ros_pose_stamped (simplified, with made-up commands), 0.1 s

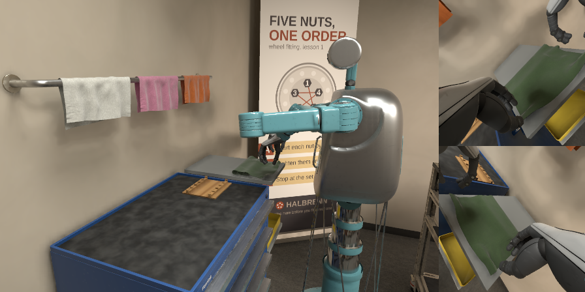R 377 -169 1043, -5 -2 -100, 94 35 -5, 25, tips 18 28 124, 22 68 125, 4 68 126. L 346 55 1043, 0 0 -100, -100 4 0, 24, tips 15 -27 124, 21 -66 126, 4 -67 126. Base. Camera -27 1288 1439, 44 -86 -24, -89 -46 -1
right_pose: {position: {x: 0.3769, y: -0.1693, z: 1.0426}, orientation: {x: -0.570, y: -0.822, z: 0.021, w: 0.014}}
right_gripper: {position: 0.0251}
right_thumb: {thumb_x: 0.0176, thumb_y: 0.0278, thumb_z: 0.1245}
right_index: {index_x: 0.0216, index_y: 0.0684, index_z: 0.1255}
right_middle: {middle_x: 0.0041, middle_y: 0.0675, middle_z: 0.1257}
left_pose: {position: {x: 0.3459, y: 0.0551, z: 1.0426}, orientation: {x: 0.693, y: -0.721, z: 0.000, w: 0.002}}
left_gripper: {position: 0.0242}
left_thumb: {thumb_x: 0.0148, thumb_y: -0.0273, thumb_z: 0.1243}
left_index: {index_x: 0.0210, index_y: -0.0664, index_z: 0.1257}
left_middle: {middle_x: 0.0040, middle_y: -0.0666, middle_z: 0.1257}
base: {forward: 0.0000, left: 0.0000, turn_left: 0.000}

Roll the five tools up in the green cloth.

right_gripper: {position: 0.0386}
right_thumb: {thumb_x: 0.0676, thumb_y: 0.0698, thumb_z: 0.1015}
right_index: {index_x: 0.0256, index_y: 0.1264, index_z: 0.1125}
right_middle: {middle_x: 0.0041, middle_y: 0.1275, middle_z: 0.1217}
left_gripper: {position: 0.0239}
left_thumb: {thumb_x: 0.0147, thumb_y: -0.0274, thumb_z: 0.1245}
left_index: {index_x: 0.0210, index_y: -0.0666, index_z: 0.1258}
left_middle: {middle_x: 0.0040, middle_y: -0.0660, middle_z: 0.1259}
base: {forward: -0.0001, left: 0.0002, turn_left: 0.000}
